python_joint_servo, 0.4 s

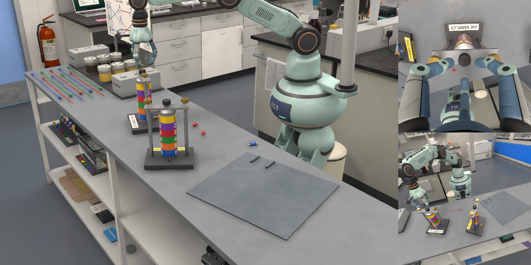R joints 20 49 44 2 82 112, 620 -230 284, 1 -1 -100, -68 -73 0, 45, tips 0 -31 146, 26 15 147, -27 15 146. Torso joints 306. Base. Camera 1161 1389 783, -40 -81 -44, -89 45 -2
arm.servo_j([0.357, 0.848, 0.766, 0.030, 1.426, 1.961])
arm.gripper.move(0.045)
arm.move_thumb(0.000, -0.031, 0.146)
arm.move_index(0.026, 0.015, 0.147)
arm.move_middle(-0.027, 0.015, 0.146)
torso.move(0.306)
base.move(0.000, 0.000, 0.000)

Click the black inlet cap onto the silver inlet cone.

arm.servo_j([0.359, 0.604, 1.113, 0.030, 1.324, 1.956])
arm.gripper.move(0.048)
arm.move_thumb(0.000, -0.031, 0.147)
arm.move_index(0.027, 0.016, 0.147)
arm.move_middle(-0.027, 0.016, 0.147)
